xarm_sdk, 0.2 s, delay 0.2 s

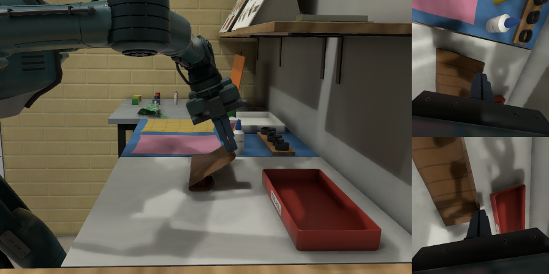R 518 -11 92, 37 -1 -93, 93 -2 37, 2. L 526 161 92, 38 0 -92, 92 -3 38, 2. Base. Camera 413 -948 315, 5 98 -21, 100 -5 1
right.set_servo_cartesian([517.8, -10.8, 91.8, 158.0, 0.2, 88.8])
right.set_gripper_position(14)
left.set_servo_cartesian([525.8, 160.7, 91.9, 157.5, -0.5, 88.1])
left.set_gripper_position(15)
base.move(0.0, 0.0, 0.0)

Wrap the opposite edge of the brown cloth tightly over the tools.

right.set_servo_cartesian([548.7, -10.4, 51.3, 157.5, -0.2, 88.8])
right.set_gripper_position(3)
left.set_servo_cartesian([558.9, 160.0, 52.4, 156.9, -0.3, 88.1])
left.set_gripper_position(1)
base.move(-0.1, 0.0, 0.0)
